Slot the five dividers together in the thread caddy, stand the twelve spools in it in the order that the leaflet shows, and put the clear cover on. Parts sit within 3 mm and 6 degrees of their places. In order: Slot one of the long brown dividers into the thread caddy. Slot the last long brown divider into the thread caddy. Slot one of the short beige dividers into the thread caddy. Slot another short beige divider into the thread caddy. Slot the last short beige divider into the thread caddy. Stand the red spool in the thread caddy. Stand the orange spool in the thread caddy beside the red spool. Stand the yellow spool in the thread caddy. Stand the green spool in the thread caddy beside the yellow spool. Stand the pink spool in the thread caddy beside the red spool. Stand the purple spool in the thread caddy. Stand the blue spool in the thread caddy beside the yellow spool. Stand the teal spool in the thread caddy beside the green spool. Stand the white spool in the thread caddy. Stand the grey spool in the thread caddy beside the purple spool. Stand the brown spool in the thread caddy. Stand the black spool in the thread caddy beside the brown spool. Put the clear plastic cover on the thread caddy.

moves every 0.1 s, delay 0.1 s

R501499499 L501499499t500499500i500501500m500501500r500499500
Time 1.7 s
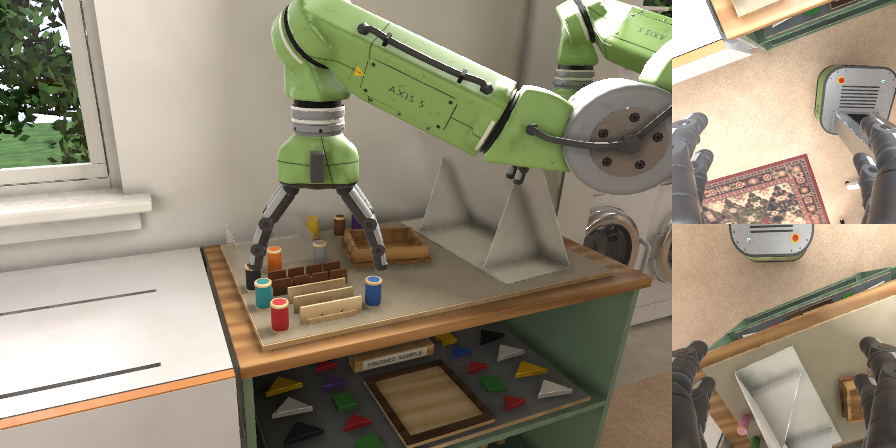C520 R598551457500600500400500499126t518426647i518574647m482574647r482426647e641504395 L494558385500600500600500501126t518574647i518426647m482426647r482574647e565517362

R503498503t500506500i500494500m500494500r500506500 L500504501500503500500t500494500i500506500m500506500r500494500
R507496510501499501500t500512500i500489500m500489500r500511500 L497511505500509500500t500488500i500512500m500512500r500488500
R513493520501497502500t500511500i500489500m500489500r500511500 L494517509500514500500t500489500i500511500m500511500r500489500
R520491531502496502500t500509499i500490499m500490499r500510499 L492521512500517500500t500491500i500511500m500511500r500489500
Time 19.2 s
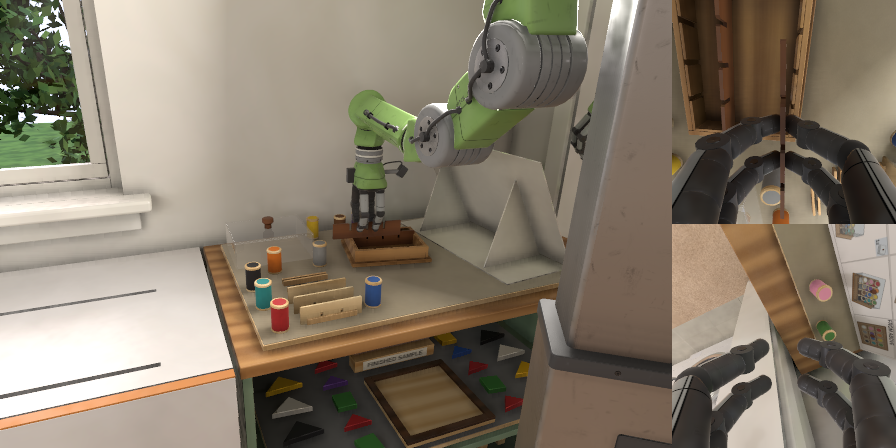C520 R658559543487596526401486501023t518480647i518520647m482520647r482480647e657499450 L520594508500600499522499402000t518506646i518492646m482493646r482506646e545530435

L524510516
L514510509501502500500
L505506503
L501501500
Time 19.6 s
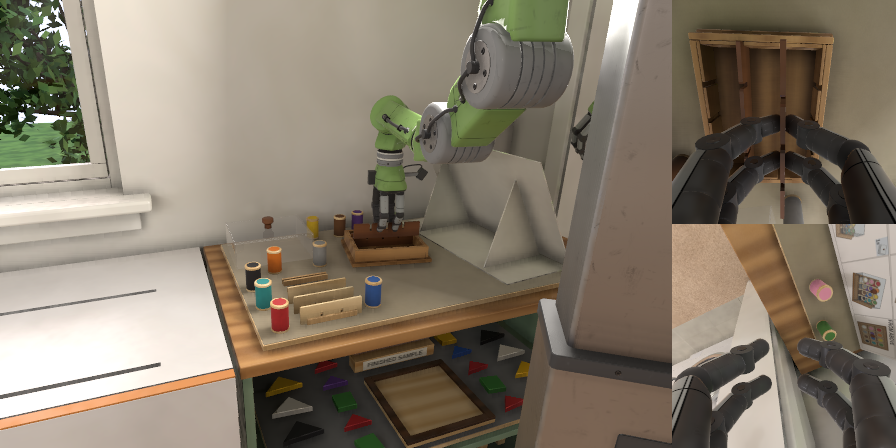C520 R658559544487596526401486501023t518480647i518520647m482520647r482480647e657499450 L531598516500600499517499401000t518506646i518492646m482493646r482506646e547530440

hold
hold
L500499499502500496500
L499500499503501492500
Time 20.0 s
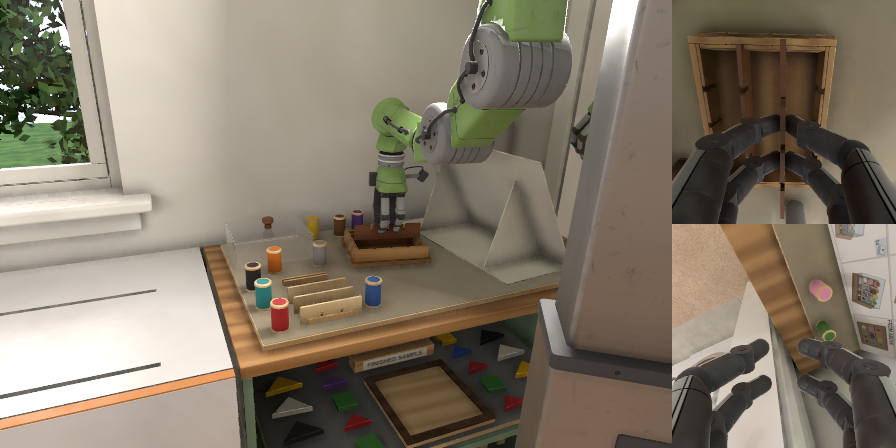C520 R658559543487596526401486501023t518480647i518520647m482520647r482480647e657499450 L531599516500600500516500401000t518506646i518492646m482493646r482506646e548530440

L499501498502501494500
L499502498
L500502499
L500501500
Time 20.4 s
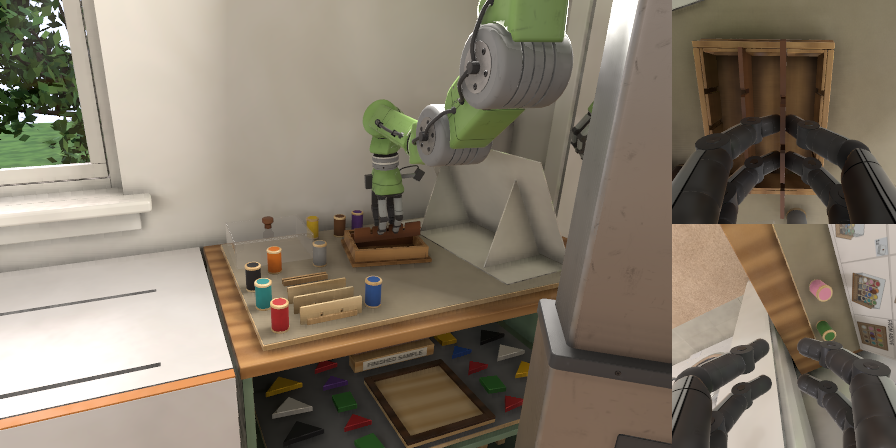C520 R658559543487596526401486501023t518480647i518520647m482520647r482480647e657499450 L531600516507600502516501401000t518506646i518492646m482493646r482506646e546531439

L500502499
L499503498
L499502497500500501500
L500501497500500502500
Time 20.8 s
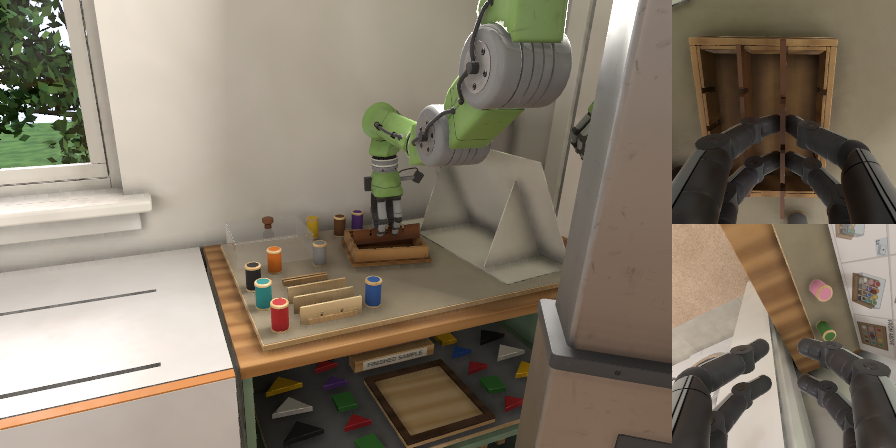C520 R658559543487596526401486501023t518480647i518520647m482520647r482480647e657499450 L530601516507600502516501401000t518506646i518492646m482493646r482506646e546531440

L501501499500500502500
L501501500500500502500
L501501500500500502500
L502501499499500503500
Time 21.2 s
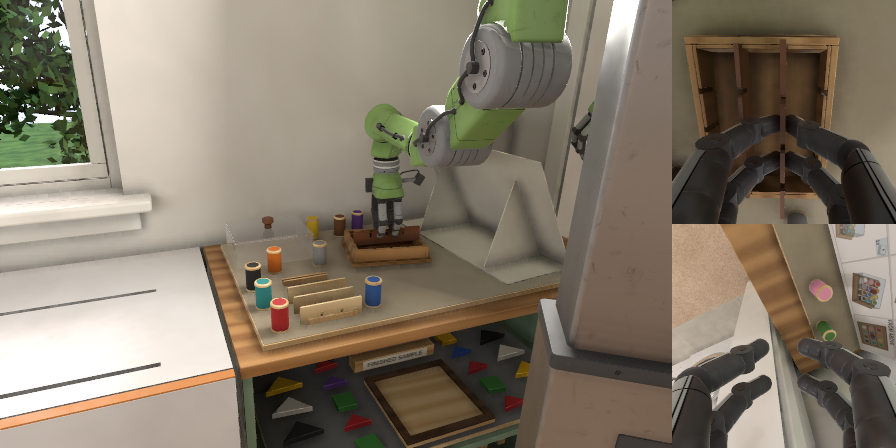C520 R658559543487596526401486501023t518480647i518520647m482520647r482480647e657499450 L530602516505600502515501401000t519506646i518492646m482493646r482506646e547531440

hold
hold
hold
L501503499
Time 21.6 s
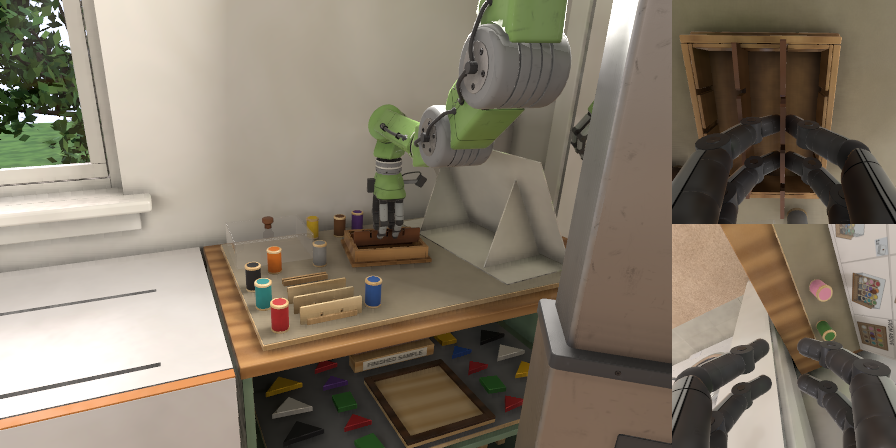C520 R658559543487596526401486501023t518480647i518520647m482520647r482480647e657499450 L531602516502600501515501401000t519506646i518492646m482493646r482506646e547531440

L501507499
L500510498
L500509499
L500508499
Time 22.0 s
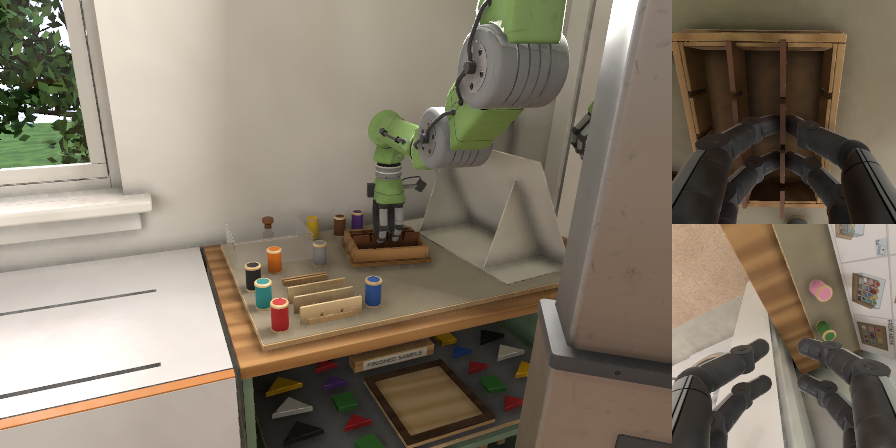C520 R658559543487596526401486501023t518480647i518520647m482520647r482480647e657499450 L531606516502600501515501401000t519506646i518492646m482493646r482506646e547532440

L501506499
hold
hold
Lt500483491i500524486m500523487r500478488
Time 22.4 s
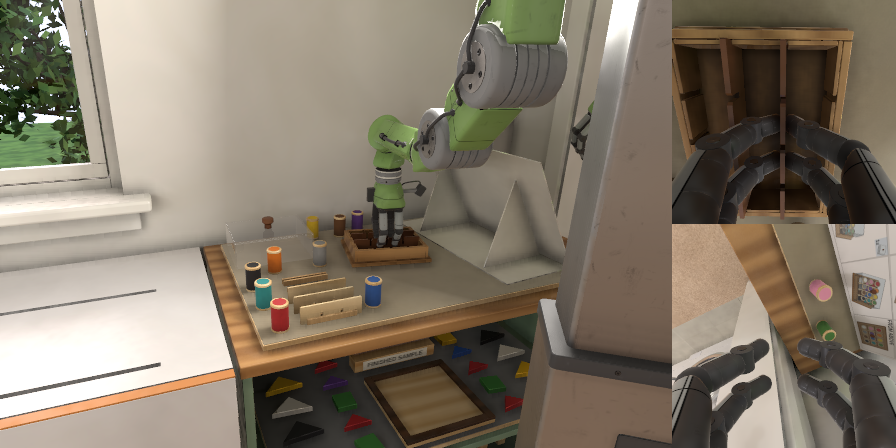C520 R658559543487596526401486501023t518480647i518520647m482520647r482480647e657499450 L531608516502600501515501401000t519506646i518492646m482493646r482506646e547532441

Lt500494498i500509497m500508497r500492497
L500499499t500501500i500499500m500499500r500501500
L500498498t500501500i500499500m500499500r500501500
L501496498t500502499i500499499m500499499r500501499
L501493499t500502499i500499499m500499499r500502499
L500487499t500506500i500495500m500495500r500505500
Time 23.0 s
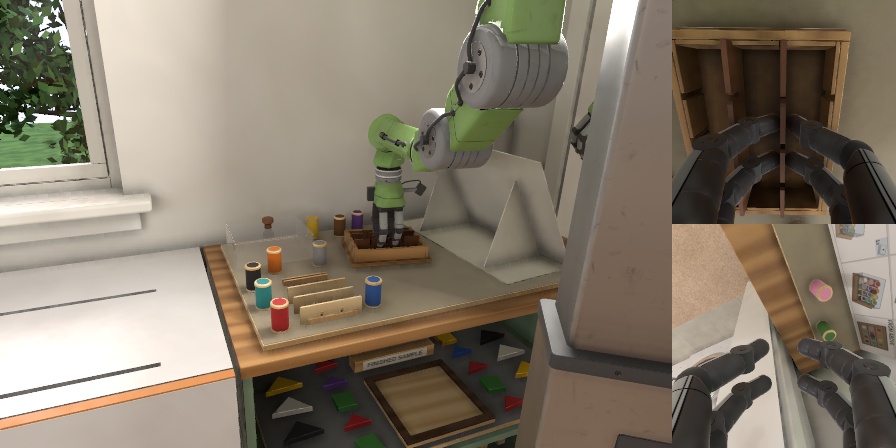C520 R658559544487596526401486501023t518480647i518520647m482520647r482480647e657499450 L531607516502600501515501401003t519508647i518489646m482490646r482509646e547532440

L499482497t500511500i500489500m500488500r500512500
L493482489500499500500t500512500m500489501r500511501
L485485479500497500500t500508500i500493500r500508501
L477490468499496500500
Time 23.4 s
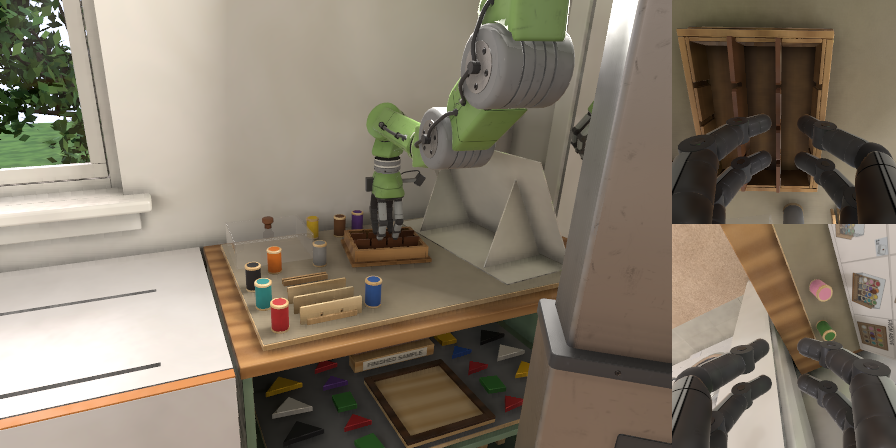C520 R658559544487596526401486501023t518480647i518520647m482520647r482480647e657499450 L529600513502600502516501401024t519520646i518480646m482480646r482519646e547532438

L473494461498495500500
L471497458498495500500r500501500
L471499458499495501500
L471501458499495501500
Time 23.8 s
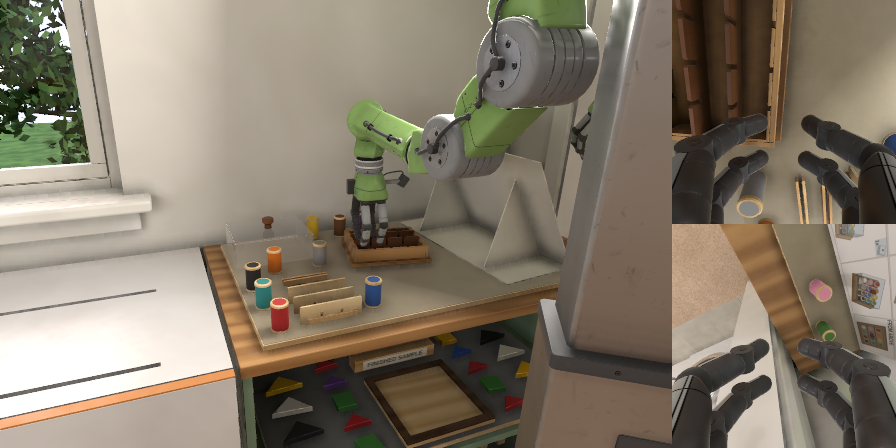C520 R658559543487596526401486501023t518480647i518520647m482520647r482480647e657499450 L517598497502600501523500403028t519522647i518478646m482478647r482521647e547533427

L471501458499495500500
L472500457499495500500
L473500457499495501500
L475499459499495502500
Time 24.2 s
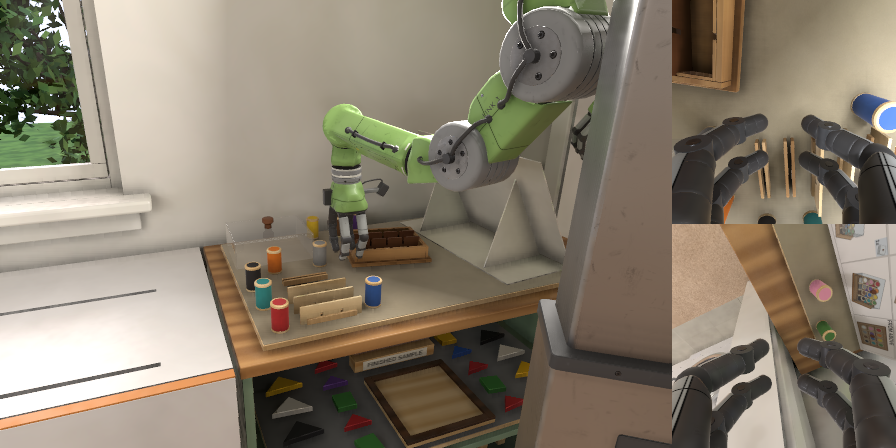C520 R658559543487596526401486501023t518480647i518520647m482520647r482480647e657499450 L505598480502600501530500405028t519522647i518478646m482478647r482522647e549534418

L478499463499496502500
L484502472499497502500
L490505482
L495503492500499501500
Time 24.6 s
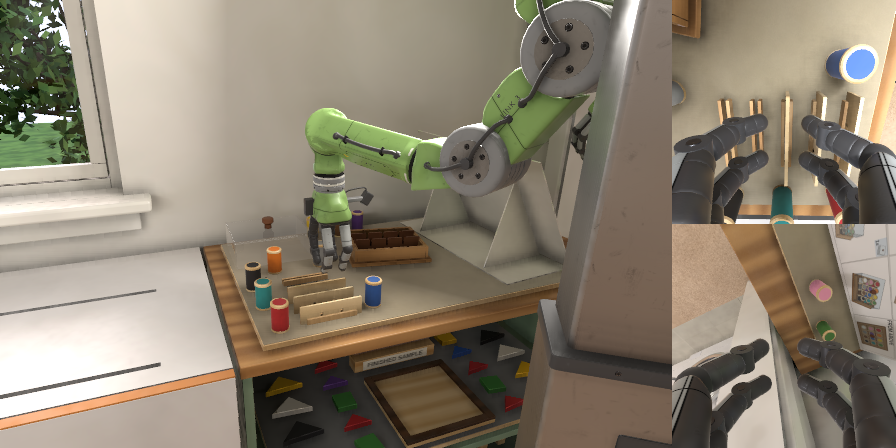C520 R658559543487596526401486501023t518480647i518520647m482520647r482480647e657499450 L496599466500600500536500407028t519522647i518478646m482478647r482522647e551534412

L499501497
hold
Le498487502
L500499499
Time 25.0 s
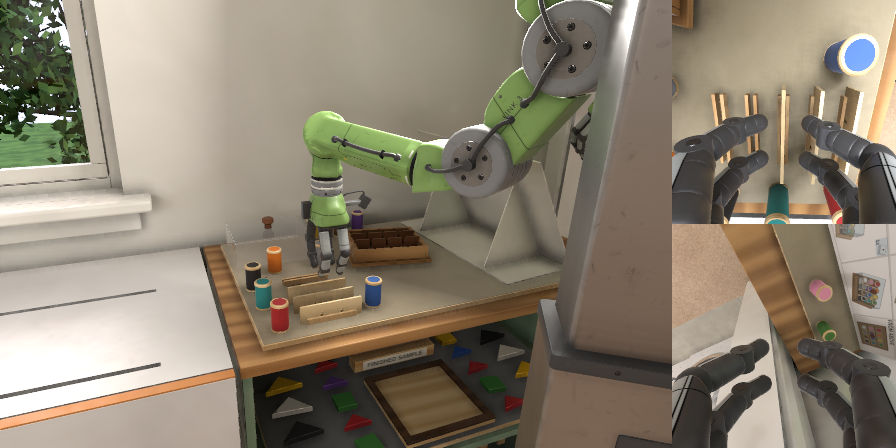C520 R658559543487596526401486501023t518480647i518520647m482520647r482480647e657499450 L496600465500600500536500407028t519522647i518478646m482478647r482522647e552534412

hold
L501500499t500497500i500502500m500503500r500497500
L500505499t500495500i500505500m500505500r500495500
L500511500t500495500m500505500r500495500
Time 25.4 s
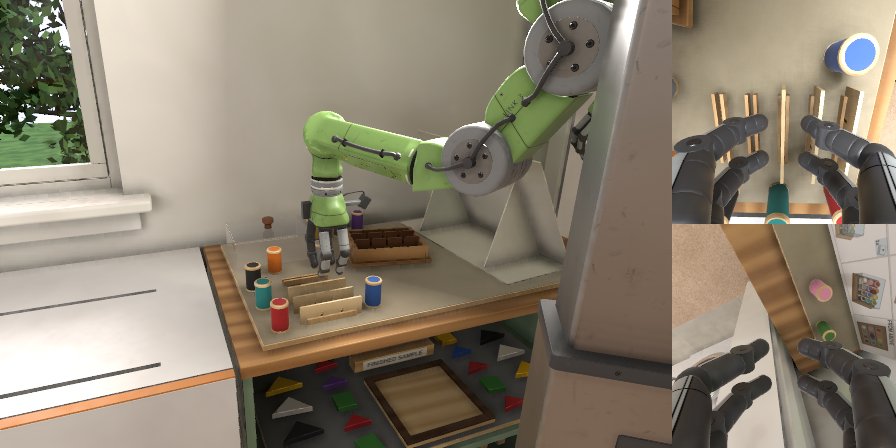C520 R658559543487596526401486501023t518480647i518520647m482520647r482480647e657499450 L496600465500600500536500407025t519521647i518479646m482479647r482521647e552533412

L500515500t500495500i500505500m500505500r500495500
L500516500500500500500t500495500i500505500m500505500r500495500
L500515499t500495500i500505500m500505500r500495500
L501512498500500500500t500495500i500505500m500505500r500495500
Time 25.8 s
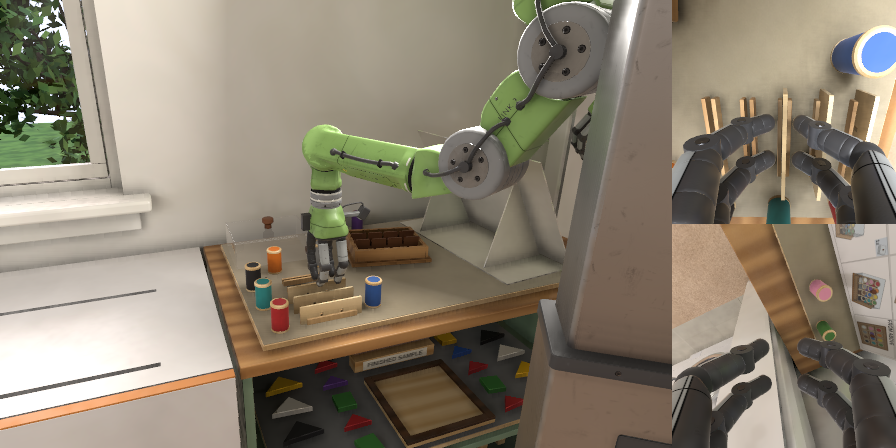C520 R658559543487596526401486501023t518480647i518520647m482520647r482480647e657499450 L495607466500600500536500407013t519514647i518485646m482486647r482514647e551535413

L501507498t500495500i500505500m500506500r500495500
Lt500495500i500505500m500506500r500495500
Lt500495500i500505500m500506500r500495500
Lt500499500i500505500m500501500r500495500
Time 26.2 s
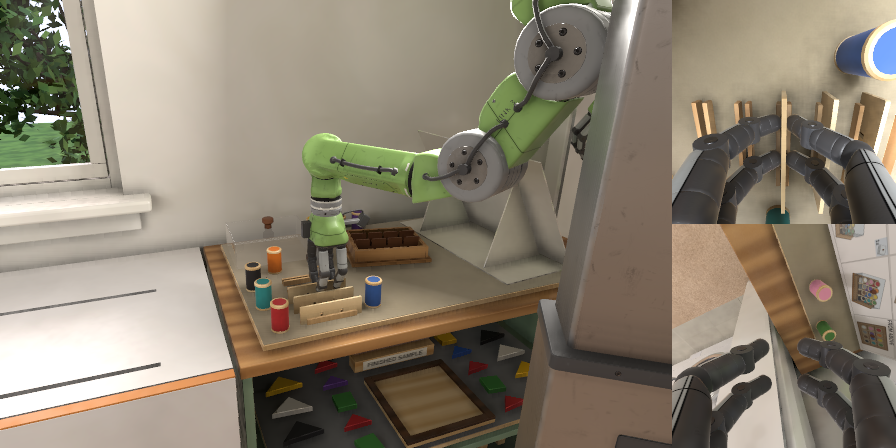C520 R658559543487596526401486501023t518480647i518520647m482520647r482480647e657499450 L496609466500600500536500407002t519508647i518490647m482491647r482509647e551536413

Lt500492496i500511495m500513494r500489495
Lt500484491i500523487m500524486r500477487
Lt500478487i500530480m500533479r500469480
L500498499r500471481
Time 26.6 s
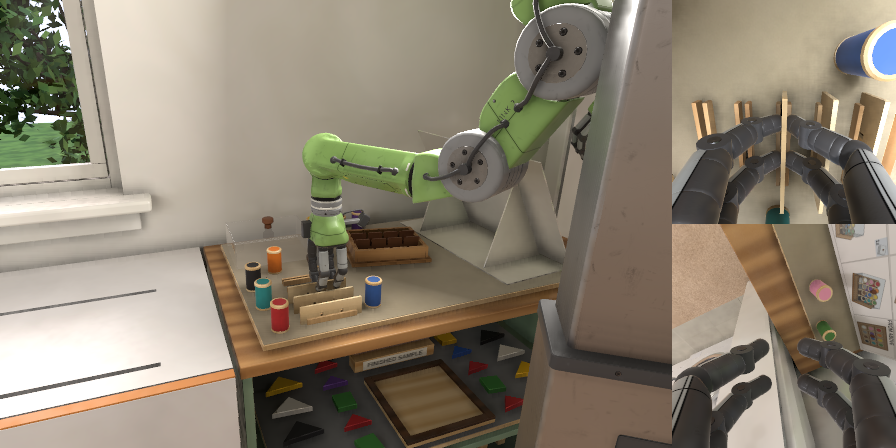C520 R658559543487596526401486501023t518480647i518520647m482520647r482480647e657499450 L496609465500600500536500407000t519507646i518493646m482493647r482507646e551536413

L500490500m500531480
L501482501500502500500i500529482
L503478506500509500500
L505477511500515500500
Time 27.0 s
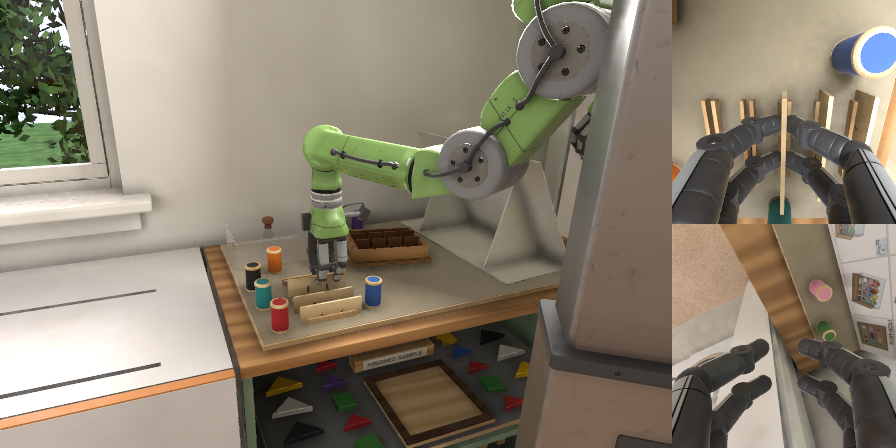C520 R658559543487596526401486501023t518480647i518520647m482520647r482480647e657499450 L496605466500600500534500406000t519506646i518493646m482493646r482507646e551535413

L507479514500518500500
L507481515500519500500
L507484515500519500500
L507486516500519499500
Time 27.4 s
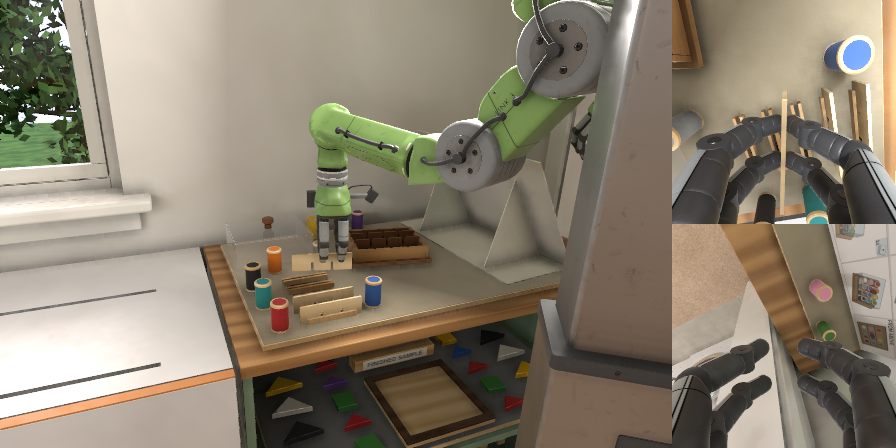C520 R658559543487596526401486501023t518480647i518520647m482520647r482480647e657499450 L498596473500600500508500400000t519506646i518493646m482493646r482507646e550533414

L508490516500519499500
L509492517500519500500
L509495517500519500500
L509496518501519499500
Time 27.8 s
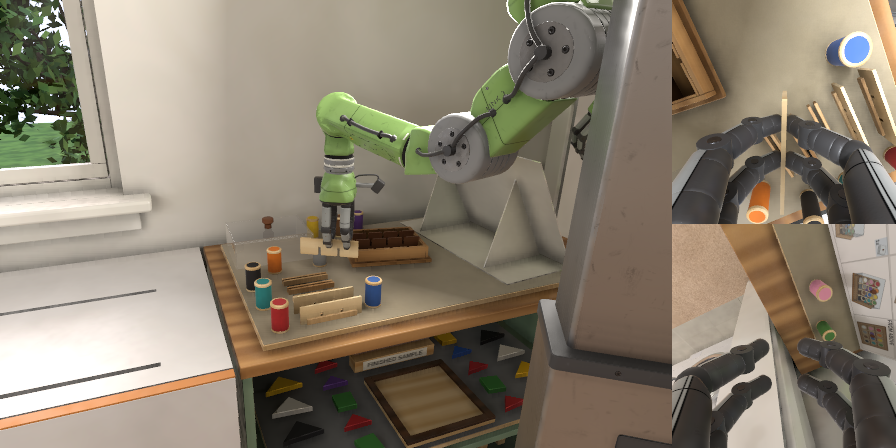C520 R658559543487596526401486501023t518480647i518520647m482520647r482480647e657499450 L502593480500600499480499402000t519506646i518493646m482493646r482507646e548531418

L510498518501519499500
L510498518500519500500
L510499518500519500500
L511499518501518500500
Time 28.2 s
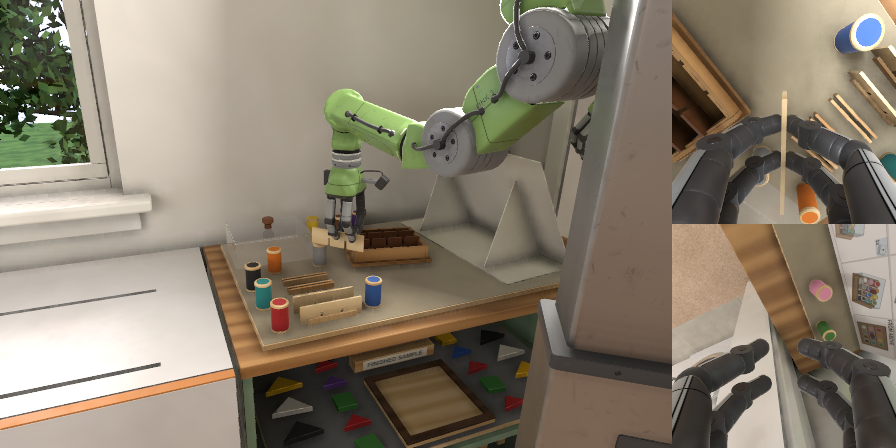C520 R658559543487596526401486501023t518480647i518520647m482520647r482480647e657499450 L506592488500600499453499412000t519506646i518493646m482493646r482507646e546530422

L511500518501518500500
L511500518501519500500
L511499518501519500500
L512499517501519500500
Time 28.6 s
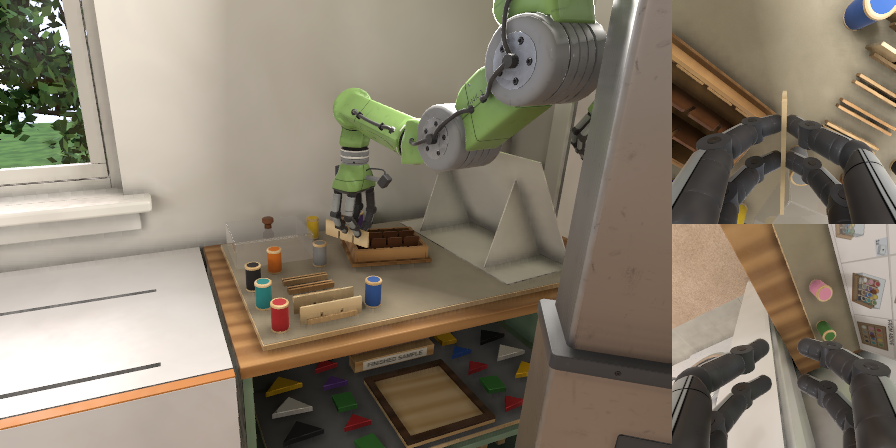C520 R658559543487596526401486501023t518480647i518520647m482520647r482480647e657499450 L510592496500600500431500428000t519506646i518493646m482493646r482507646e545529427

L512500517501519500500
Re500500502 L512500517500519500500e498493514
L511500518500519500500
L511500518501519500500
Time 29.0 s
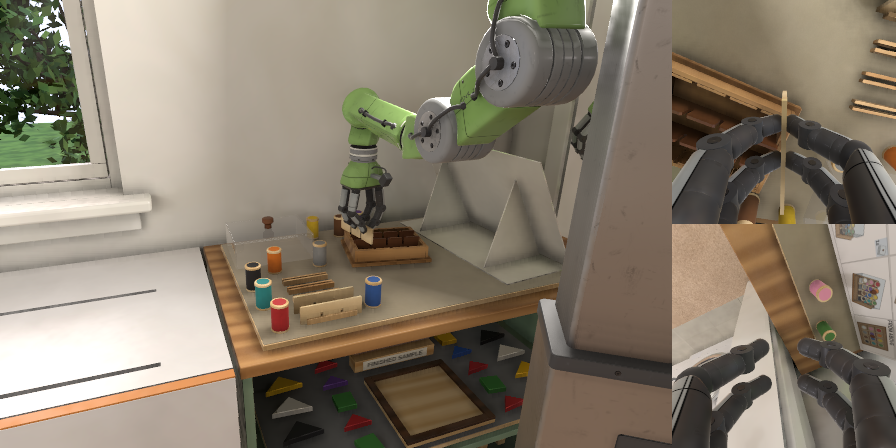C520 R658559543487596526401486501023t518480647i518520647m482520647r482480647e657499450 L515593504500600499413500450000t519506646i518493646m482493646r482507646e545528432

L512501516501518500500
L511501516501518500500
L510504514501516500500
L507507510500512500500
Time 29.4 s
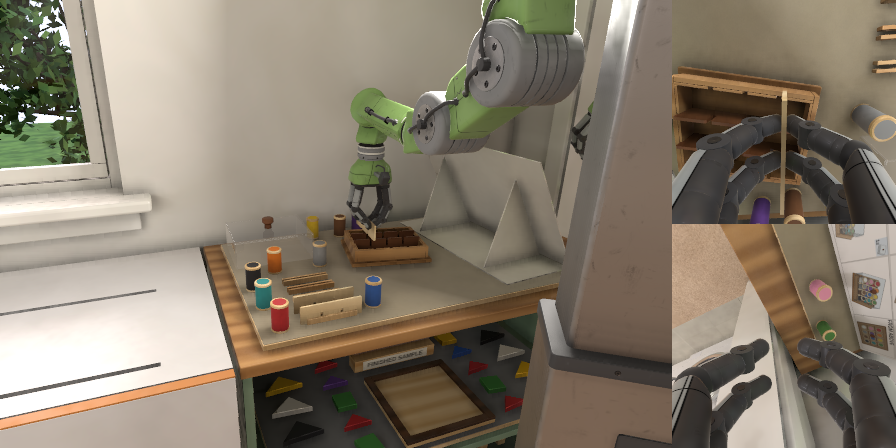C520 R658559543487596526401486501023t518480647i518520647m482520647r482480647e657499450 L520594512500600500403500475000t519506646i518493646m482493646r482507646e544526438

L505504505500507500500
hold
hold
L500499498
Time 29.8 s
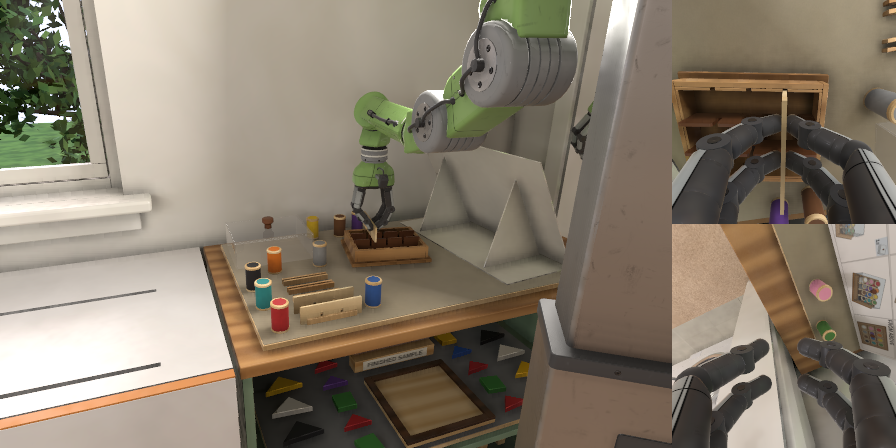C520 R658559544487596526401486501023t518480647i518520647m482520647r482480647e657499450 L521596514500600500401500484000t519506646i518493646m482493646r482507646e544526440

hold
hold
L500501501497500499500
L499502502494500498500
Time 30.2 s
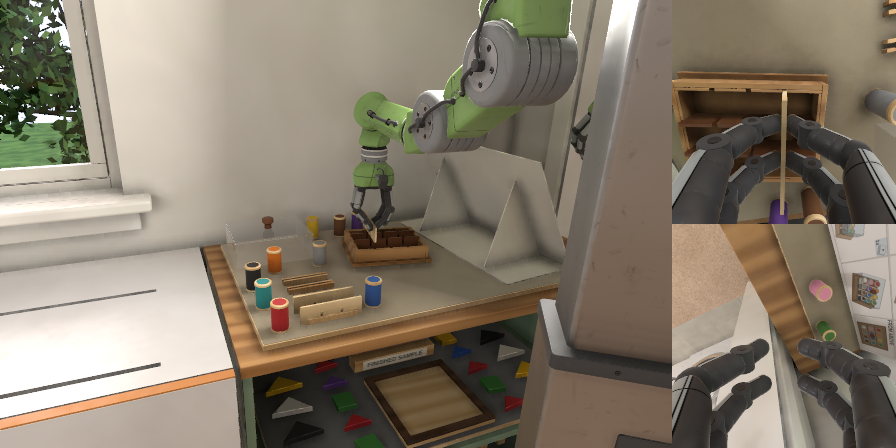C520 R658559543487596526401486501023t518480647i518520647m482520647r482480647e657499450 L521596514500600499401500484000t519506646i518493646m482493646r482507646e544526440

L499503501495500498500
L500504499497500499500
L500504498
L500502499
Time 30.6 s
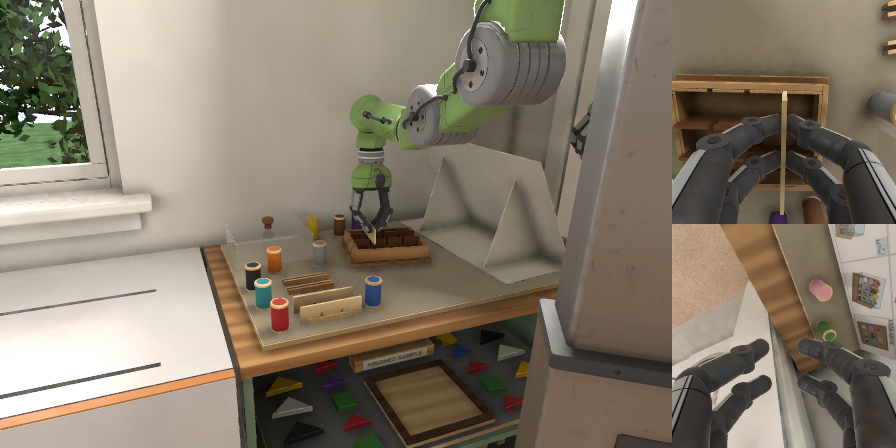C520 R658559544487596526401486501023t518480647i518520647m482520647r482480647e657499450 L521598515502600493401501484000t519506646i518493646m482493646r482507646e543524446

L501501498
L503501499
L502502500
L500503502
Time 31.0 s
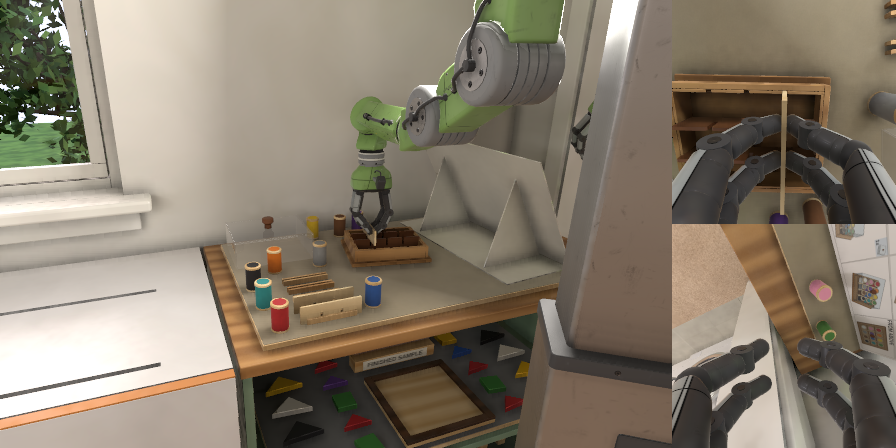C520 R658559543487596526401486501023t518480647i518520647m482520647r482480647e657499450 L521599515502600493401501484000t519506646i518493646m482493646r482507646e543524446

L499503501502500501500
L499502499503500501500
L501501498503500500500
L502500498503500500500
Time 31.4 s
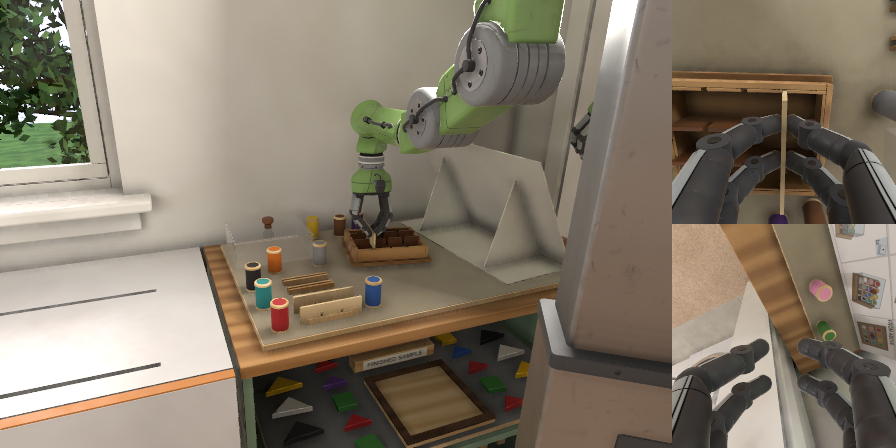C520 R658559543487596526401486501023t518480647i518520647m482520647r482480647e657499450 L521600515502600495401501484000t519506646i518493646m482493646r482507646e543525446

L502500497503500501500
L501501496504500501500
hold
hold
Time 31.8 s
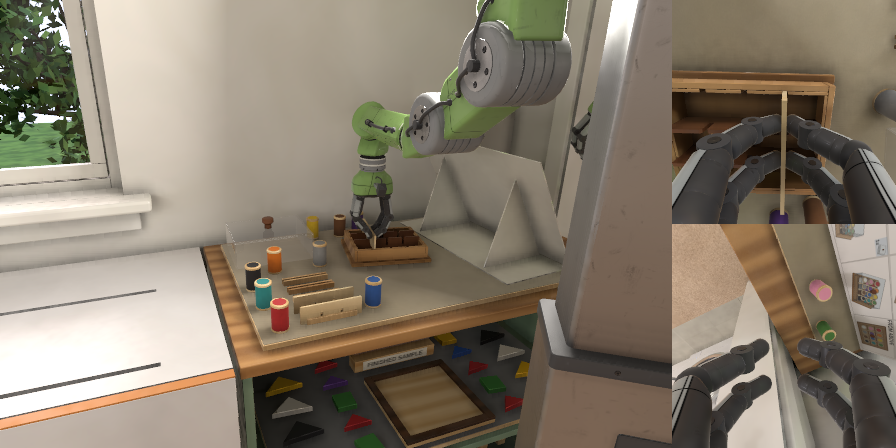C520 R658559543487596526401486501023t518480647i518520647m482520647r482480647e657499450 L521601515501600500401501484000t519506646i518493646m482493646r482507646e544527442

hold
L500504498
L500508498
L500510498
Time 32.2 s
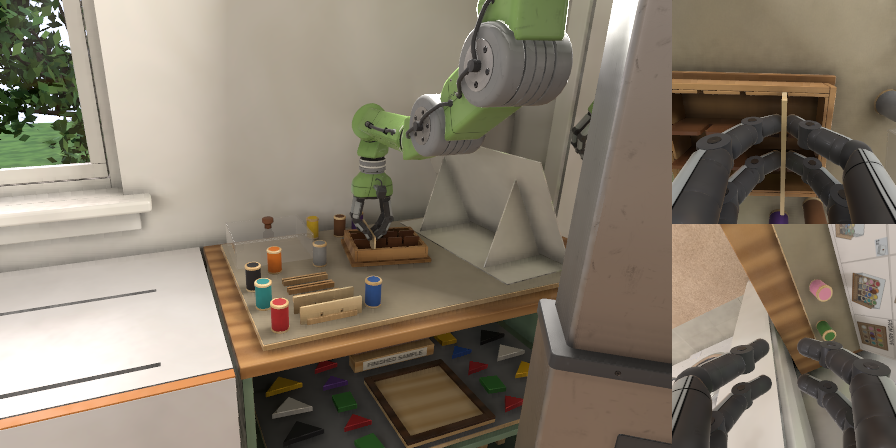C520 R658559543487596526401486501023t518480647i518520647m482520647r482480647e657499450 L521602515501600500401501484000t519506646i518493646m482493646r482507646e544527441

L501510498
L501509498
L501506498
L501503498
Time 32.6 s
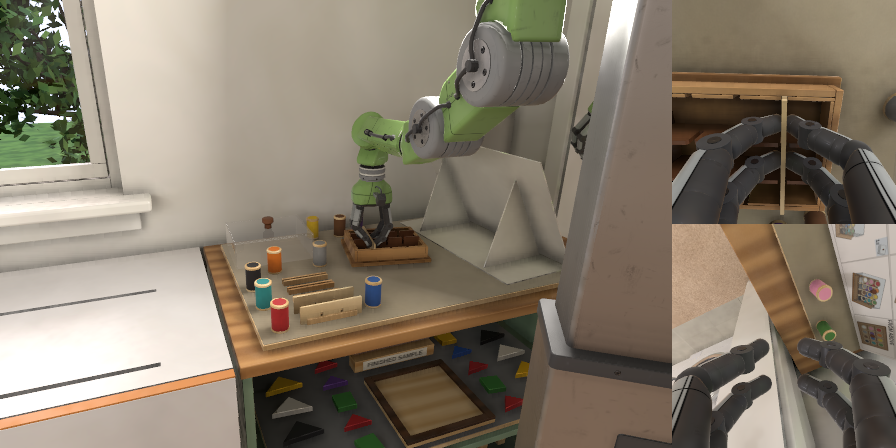C520 R658559544487596526401486501023t518480647i518520647m482520647r482480647e657499450 L521606515501600500401501484000t519506646i518493646m482493646r482507646e544528442

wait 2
Lt500489495i500516492m500516492r500484492
L501500498t500499500i500501500m500501500r500499500
Lt500501500i500499500m500499500r500501500
L501499498t500502500i500499500m500499500r500501500
L500497498t500502499i500499499m500499499r500501499
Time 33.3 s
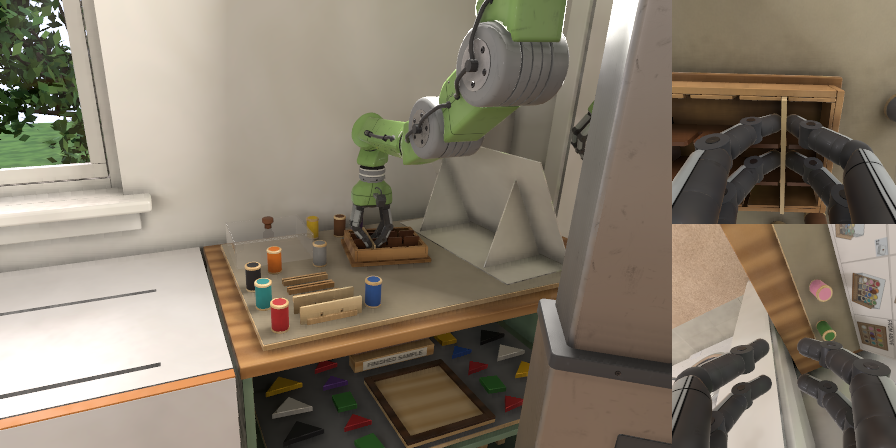C520 R658559543487596526401486501023t518480647i518520647m482520647r482480647e657499450 L521607515501600500401501484001t519508647i518491647m482491647r482508647e544528442

L500493498t500502499i500498499m500498499r500502499
L500486499t500508500i500491500m500491500r500509500
L500482497500501500500t500512500i500488500m500488500r500513500
L495482489500507500500t500510501i500490501
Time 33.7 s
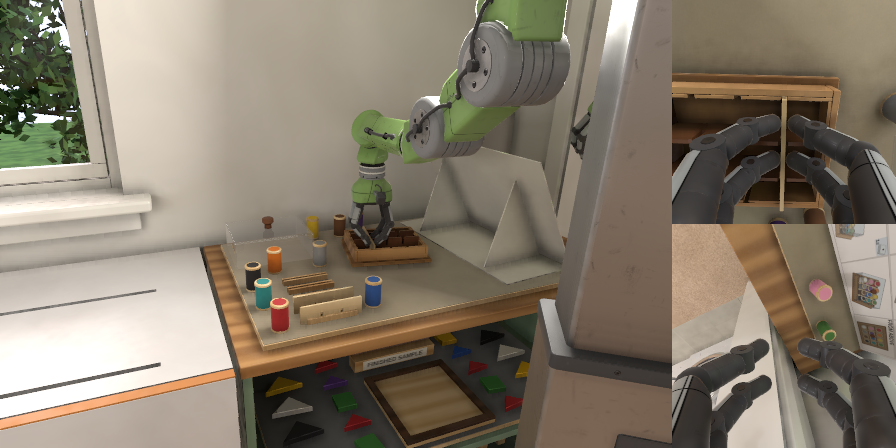C520 R658559544487596526401486501023t518480647i518520647m482520647r482480647e657499450 L521604514501600500401501484008t518512646i518488646m482488646r482512646e544528441

L490487478500513500500r500506500
L486491472500517500500
L484495469500519500500
L484497469500520500500
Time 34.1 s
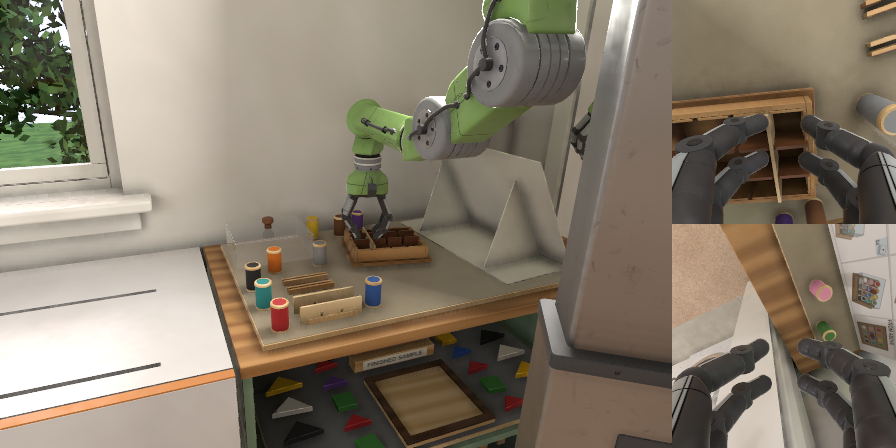C520 R658559543487596526401486501023t518480647i518520647m482520647r482480647e657499450 L517598507501600500400501500027t518522647i518478647m482478646r482522646e544527435

L484498469499520500500
L484499469499520501500
L484500469500520501500
L485500468500519500500
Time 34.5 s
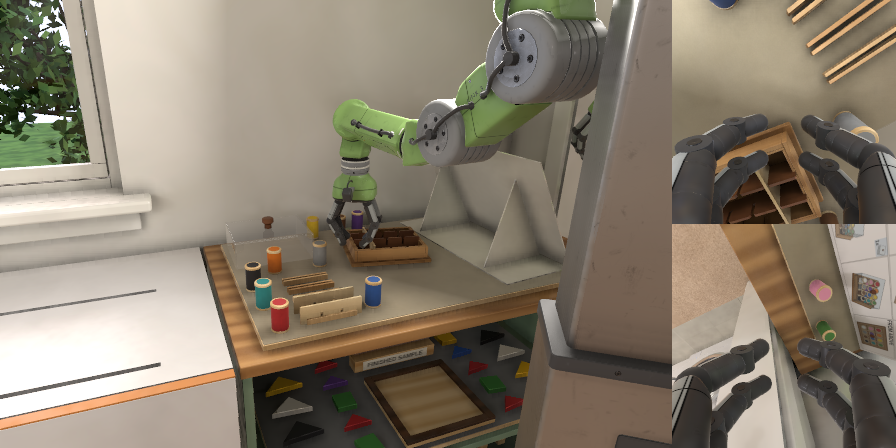C520 R658559543487596526401486501023t518480647i518520647m482520647r482480647e657499450 L510598494501600500404501529028t518522647i518478647m482478646r482522646e545528426

L485500467500519500500
L485500467500520500500
L486500467500520500500
L486500467499520501500
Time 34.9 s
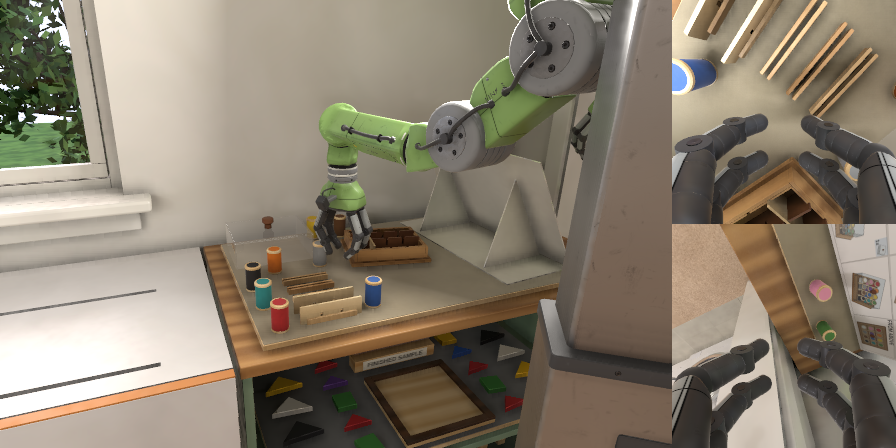C520 R658559543487596526401486501023t518480647i518520647m482520647r482480647e657499450 L503598481501600501417501555028t518522647i518478647m482478646r482522646e548527418

L486500468499520501500
L486500468500520501500
L487499467500519500500
L487499467500519500500
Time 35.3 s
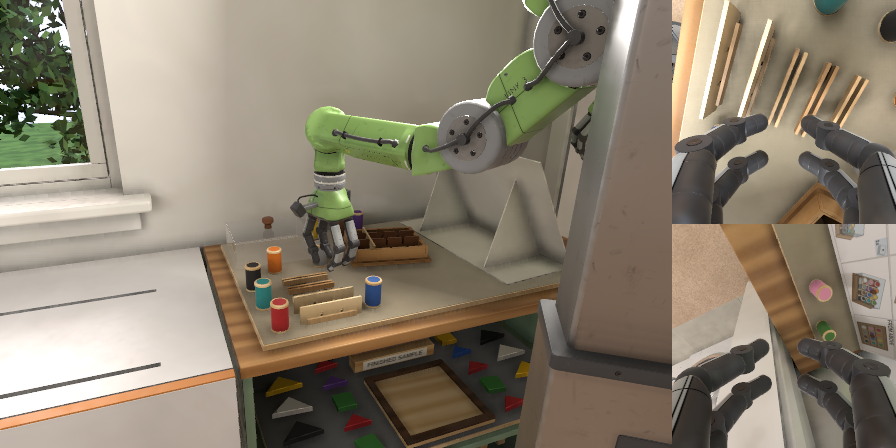C520 R658559543487596526401486501023t518480647i518520647m482520647r482480647e657499450 L497598468501600500436500577028t518522647i518478647m482478646r482522646e551526413

L487499469500519501500
L489502474499516501500
L492504480499512501500
L497504489500507501500
